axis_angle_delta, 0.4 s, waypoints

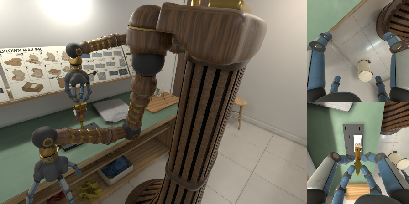R 571 223 304, 0 0 -100, -57 82 0, 34, tips 0 -27 179, 27 0 179, 0 27 179, -26 0 179. L 306 549 66, 0 0 -100, 0 -100 0, 195, tips 0 110 179, 110 0 179, 0 -110 179, -110 0 179. Base. Camera -283 774 791, 47 -76 -45, -82 -56 10

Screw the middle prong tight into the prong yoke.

right position: 0.0 0.0 0.0; rotation: 0.00 -0.01 1.00 43.5; gripper: 3.4; thumb: 0.0 -0.1 0.0; index: 0.0 0.0 0.0; middle: 0.0 0.0 0.0; ring: 0.0 0.0 -0.1
left position: 0.0 0.0 0.1; rotation: 1.00 -0.06 0.07 0.1
base: 0.0 0.0 0.0
